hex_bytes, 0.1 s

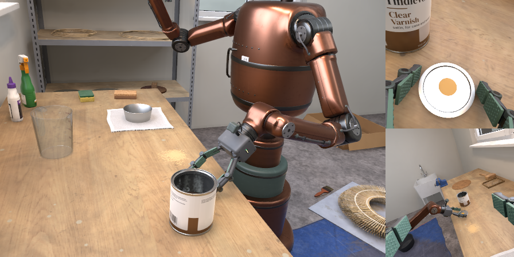R -81 20 1345, 20 18 -96, -98 8 -19, 138. L 52 493 754, -67 64 -39, -50 0 86, 102. Camera 1391, 3 40 92, 100 -6 0

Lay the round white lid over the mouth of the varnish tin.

8008008008008008000008627FF7AF800800800591
